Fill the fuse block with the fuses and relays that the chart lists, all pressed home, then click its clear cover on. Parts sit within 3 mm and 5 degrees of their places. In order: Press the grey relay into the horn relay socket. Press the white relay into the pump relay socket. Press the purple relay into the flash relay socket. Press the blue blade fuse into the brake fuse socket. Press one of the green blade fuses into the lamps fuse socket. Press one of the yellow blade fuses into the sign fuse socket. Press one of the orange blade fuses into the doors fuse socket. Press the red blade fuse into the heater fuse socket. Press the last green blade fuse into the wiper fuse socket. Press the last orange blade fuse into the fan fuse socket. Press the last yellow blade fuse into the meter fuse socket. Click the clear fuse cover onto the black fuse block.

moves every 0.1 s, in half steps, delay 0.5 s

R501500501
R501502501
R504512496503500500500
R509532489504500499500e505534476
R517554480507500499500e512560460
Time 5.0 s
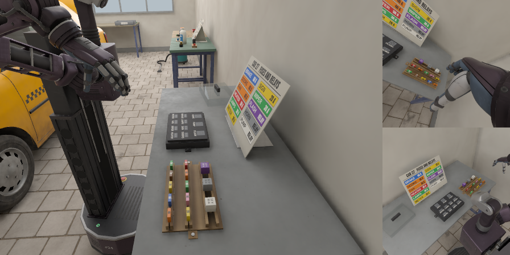C531 R449546372500600500599500487081t513490603i518589604m503590605r489590602l476588586e365521391

R528576477510498499500e522578450
R546592482513496499500e540590445
R567600499511492501500e558598445
R586600517507488502500e576598450
R601594538501484501500e594590458
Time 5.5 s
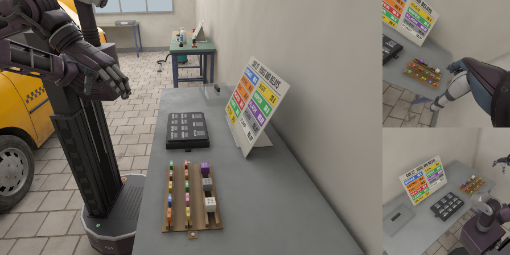C531 R449548371501600502599500487081t513490603i518589604m503590605r489590602l476588586e365524389

R612582555499480501500e604580468
R617562570494478500500e613568482
R612544576490478498500
R598526576486480496500
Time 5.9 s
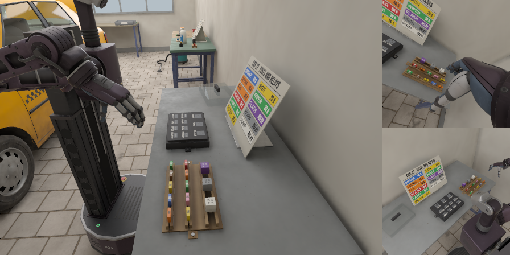C531 R458566367501599510600500490081t513490603i518589604m503590605r489590602l476588586e373542379

R576514566486482496500
R554506551489486497500e554498505
R531502531e527482503
R511496515497498497500e506484500
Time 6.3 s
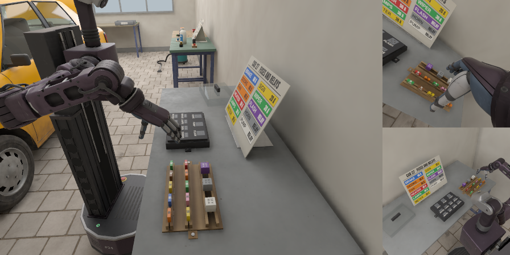C531 R482584379498600509600501505081t513490603i518589604m503590605r489590602l476588586e399561373

Re500498500
R499498501
hold
hold
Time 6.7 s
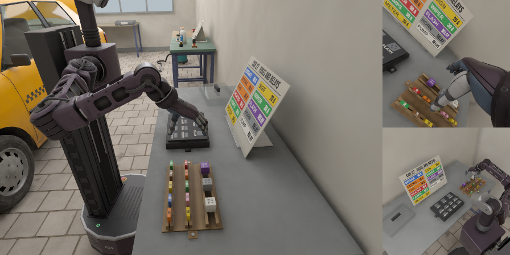C531 R496587391499600501599501516081t513490603i518589604m503590605r489590602l476588586e411565374

hold
hold
R498498504
hold
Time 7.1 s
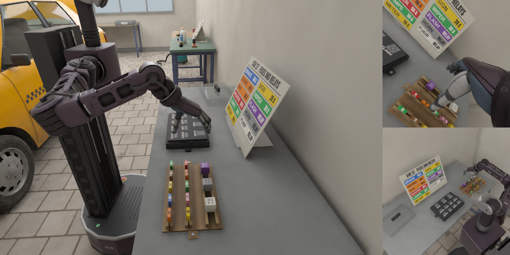C531 R497587392500600500599500517081t513490603i518589604m503590605r489590602l476588586e412563374

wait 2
B499496497
B496486487
B492473475
B488462466
B488460465
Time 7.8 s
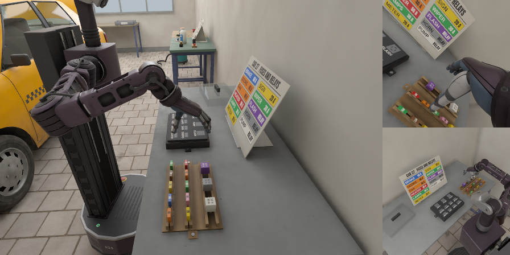C531 R497587392500600500599500517081t513490603i518589604m503590605r489590602l476588586e412563374

B490466471
B494480482
hold
hold
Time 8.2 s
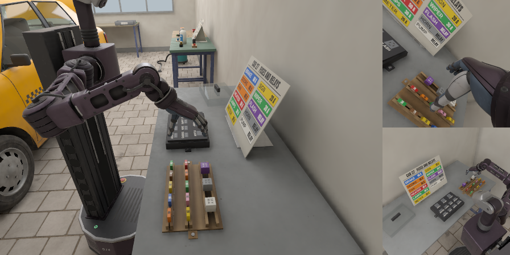C531 R492587385500600499599500514081t513490603i518589604m503590605r489590602l476588586e406563368

hold
hold
hold
hold
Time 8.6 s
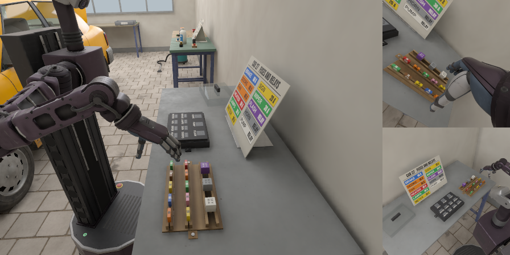C531 R475587361501600500600499505081t513490603i518589604m503590605r489590602l476588586e390563354

hold
hold
hold
Ri501500500r500493501l500499501
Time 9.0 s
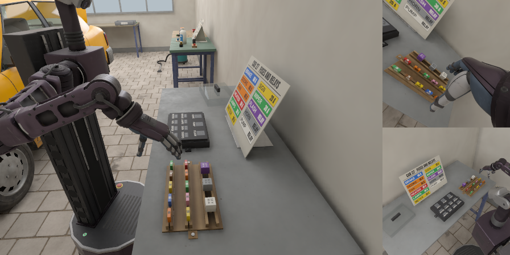C531 R476587363500600500600500506081t513490603i518589604m503590605r489590602l476588586e390563354

Rm501500500r500468497l501483506
Ri502500500m502500500r501447476l505456499
Rr502454458l506447476
Rr501476461l504464460
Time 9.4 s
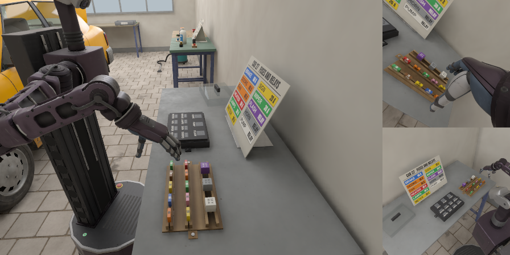C531 R476587363500600500600500506081t513490603i518589604m503590605r489590602l476588586e390563354

Rr500496477l501488466
Rr500499494l500501485
Rr501500498l501500497
R508506503t500511501i500486501m500488500r501500497l501500498
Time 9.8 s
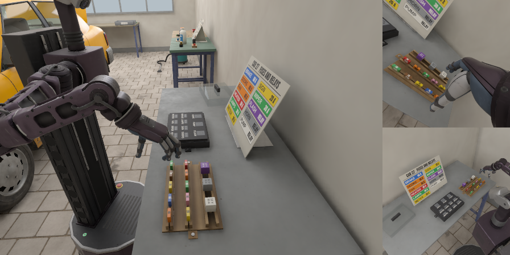C531 R476587362500600500600500505081t513490603i519589604m505590605r491546591l480557590e390563354

R525516507t500512501i500485501
R547530514t500513501i500487500m500488500r500500497
R568544519t500512500i500490500m500488500
R581554524t500512500i500495500m500488500
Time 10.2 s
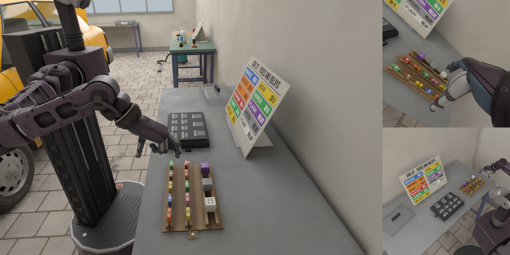C531 R476587362500600500600500505081t513489603i520589604m505590605r491533559l482533552e390563354

R587558524t500505500i500495500m500495500
R587560524t500504500i500496500m500495500
R582562523t500504500i500497500
R570562520t501520497i499491499m500490498r500500498l500500498
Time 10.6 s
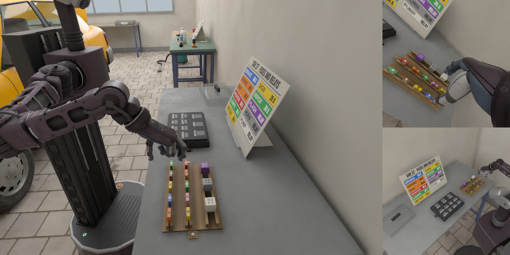C531 R483591364500600500600500506060t513502605i520574605m505577605r492534556l482533550e394565355

R550558514t500506499i500496499m500496499r500500499l500500499
R529548509t500497500i500501500m500501500r500500501l500500501
R513532505r500500501l500500501
R503518503
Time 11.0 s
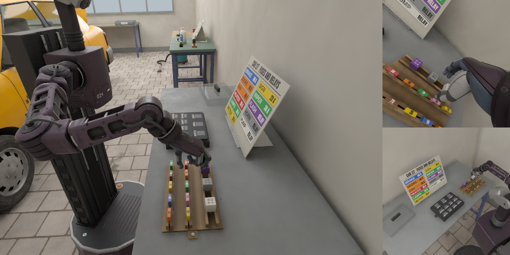C531 R500603369500600500600500506044t513511605i520567605m505567605r492534556l482533550e410571360

hold
R499502501
hold
hold
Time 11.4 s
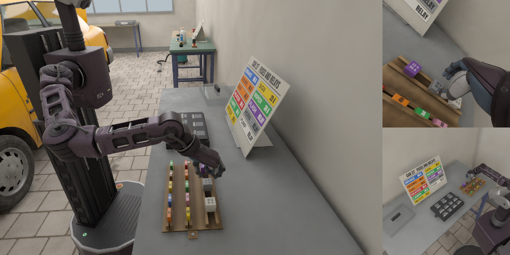C531 R509614371500600500600500506034t513517604i520564605m505563605r492533555l482533550e420576365

hold
R499508501
R499518501
R499526501
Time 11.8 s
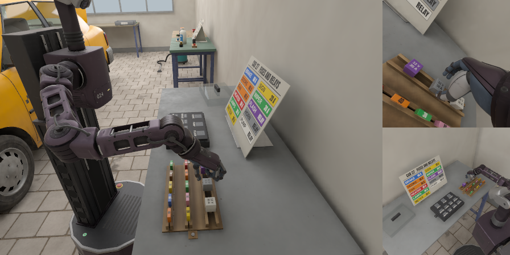C531 R509616371500600500600500505040t513513604i520566605m505565605r492533556l482533550e420578366

R497526503t500505500i500495500m500495500
R497518503
Rt500505500i500495500m500495500
R499500501t500504500i500495500m500495500
Rt500504500i500495500m500495500
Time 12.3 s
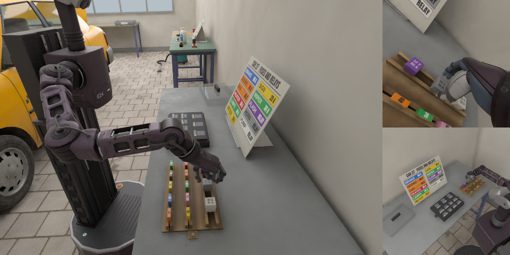C531 R509619371500600500600500506040t513513604i520566605m505565605r492533556l482533550e420579366

R500500503t500504500i500495500m500495500
Rt500499500i500495500m501500500
Rt500505499i500498499m500499499
Rt501511498i500497499m500497499r500500498l500500498
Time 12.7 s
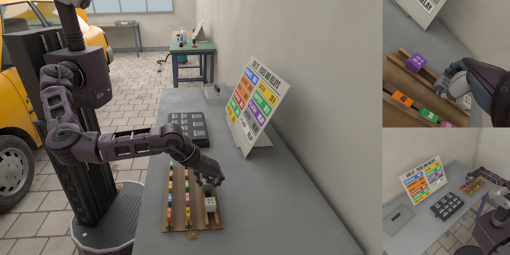C531 R509622371500600500600500505029t513518604i520560605m505559605r492533556l482533550e419580366

Rt501516496i499496498m499494498
R499492501t501514497i499494499r500500497l501500498
R499480501i499493499m500492498l501500498
R498464510r500500498e503480494
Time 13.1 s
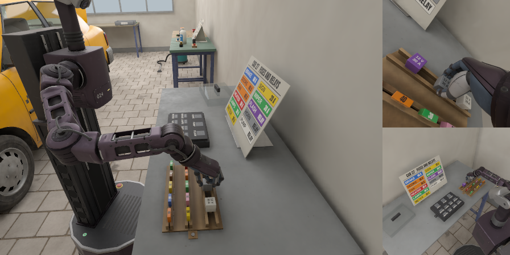C531 R509622371500600500600500505026t513518605i520556606m506557605r492533556l482533550e420580366

R499448523i499492498r500500498l500500498e503474494
R498442542
R497446565501500501500t501514496m499493497r500500498l500500498
R497460586
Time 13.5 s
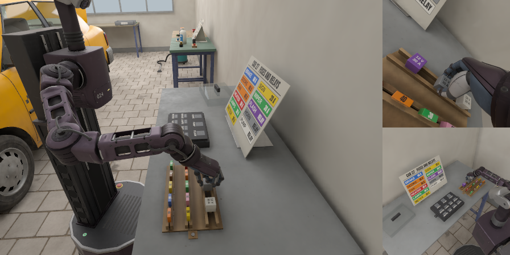C531 R509621371500600500600500505024t513521604i520557606m505557605r492533553l483533548e420580366

R498476602i500494498r500500498l500501498
R497490613
R496496617e532502520
R497498619500500500500m500494498r500501499l500501499e539486522
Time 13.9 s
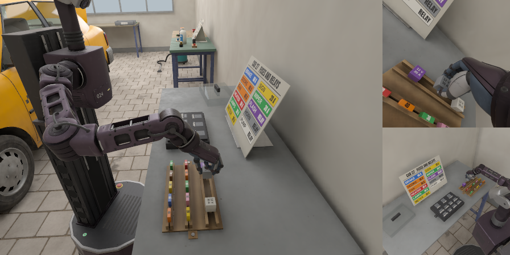C531 R509612377500600500600500505023t513520605i519556605m506556605r492533551l482533546e420576365

R497498616e544474525
R496498617e549466531
R496498617e552462537
R495498620t501514497r499501499e556452544
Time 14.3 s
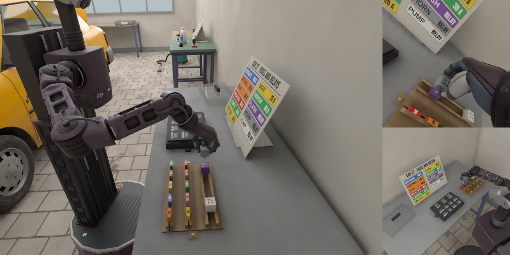C531 R508608400500600500600500505023t513520604i520556605m505556605r492533549l482534544e426576369

R497498619e558444552
R495498620
R497498619
R495500620
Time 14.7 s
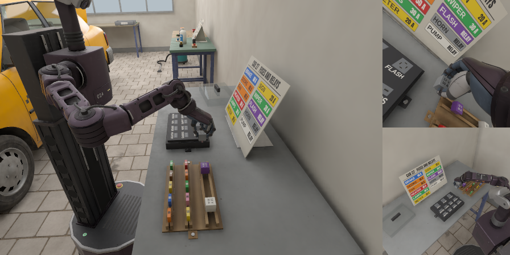C531 R507608423500600500600500505023t513520604i520556605m505556605r492534548l482535543e435569375

R497498619
R496498614
R495498605
R496502590
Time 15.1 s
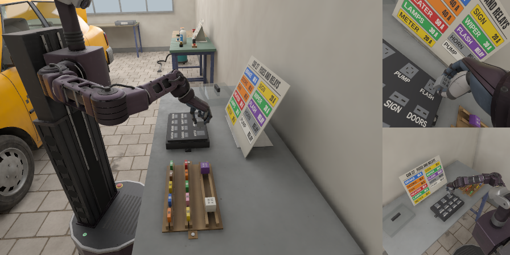C531 R506608447499600500600501505023t513520604i520556605m505556605r491535547l482535543e447563388

R497510568
R498516545
R497520524
R497516511
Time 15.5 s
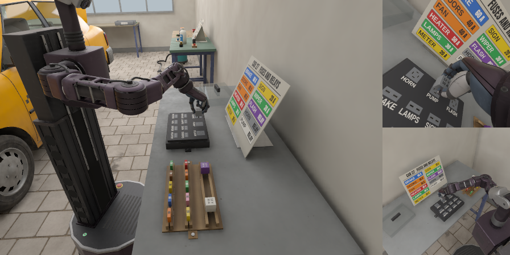C531 R505608467499600500600501505023t513520605i520556605m505556605r491535547l482535543e454564401

R498508504
R499504501
hold
hold
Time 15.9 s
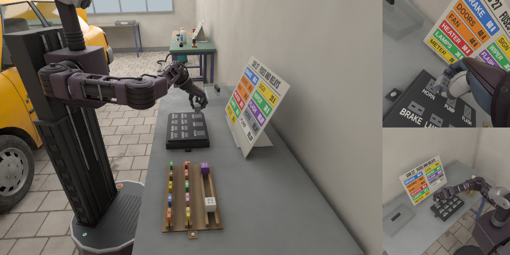C531 R504611480499600500600501505023t513520605i520556605m505556605r491535547l482535543e458566414

R499498501
hold
hold
R500502500499500499500
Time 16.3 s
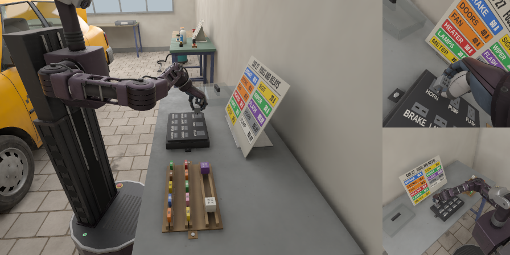C531 R504612480499600500600501505023t513520605i520556605m505556605r491535547l482535543e458567414

R503506497e500488497
Re500486497
Re500484497
R499500501
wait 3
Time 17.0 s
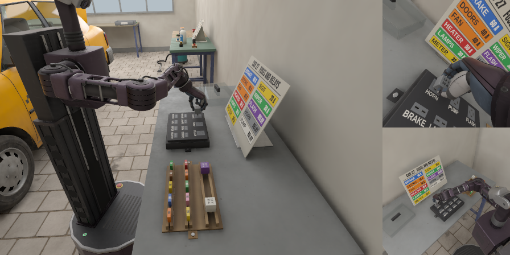C531 R505613480500600500600500505023t513520605i520556605m505556605r491535547l482535543e458566414

R499502501e500496500
R501506501e500492500
R501512501e500490500
R499514501e500492500
R499510501e500496500
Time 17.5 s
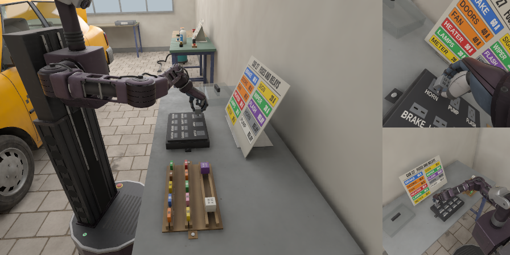C531 R505613480500600500600500505023t513520605i520556605m505556605r491535547l482535543e458565414

Re500500500
hold
hold
hold
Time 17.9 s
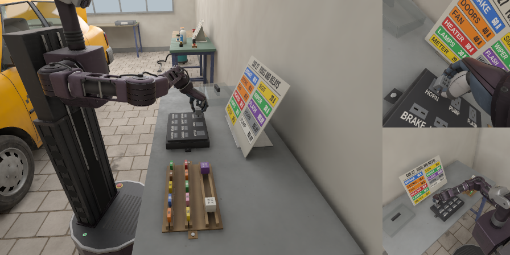C531 R505614480500600500600500505023t513520605i520556605m505556605r491535547l482535543e458564414

R497504503t503526491i498487496m500488495r500501500e500496500
Rt506539480i497480492m499481490r500501501l500500501e504488502
R499508501t507544474i497476490m498478488r500501500e503484506
R499514501t507544474i497475490m498477488l501500500e501492504
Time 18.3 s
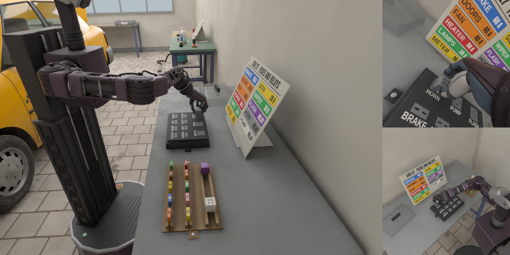C531 R505615480500600500600500505023t513520605i520556605m505556605r491535547l482535543e458563414

R499520501l500500499e501500504
R499526501t506544474i501476490e501510504
R500532500
R500536500
R500536500
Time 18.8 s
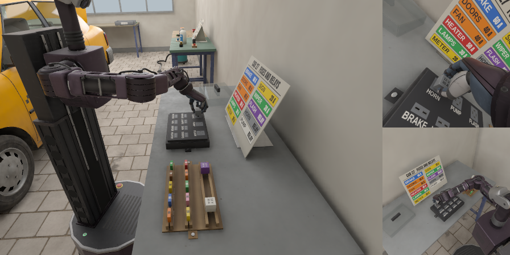C531 R505615480500600500600500505021t513522604i518556605m507556604r491536548l482535544e458560415

hold
hold
R499510501t504535483i499481493m499483492
R499496501t501513496i500493498m500494498
